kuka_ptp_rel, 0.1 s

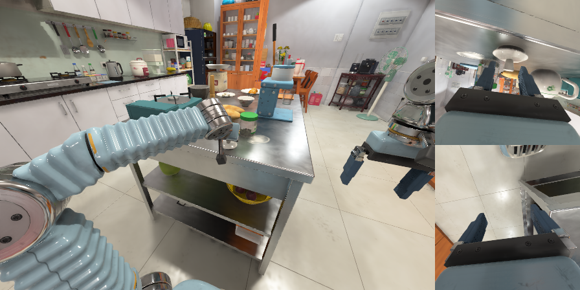R joints -21 9 3 71 -20 108 19, 424 -203 39, 0 0 -100, 0 100 0, 94. L joints -34 -7 -3 106 -56 52 51, 509 188 41, 79 8 -60, -10 99 0, 50. Torso joints 171. Camera 54 36 297, 78 34 -52, 40 -92 0

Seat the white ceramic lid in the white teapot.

; hold
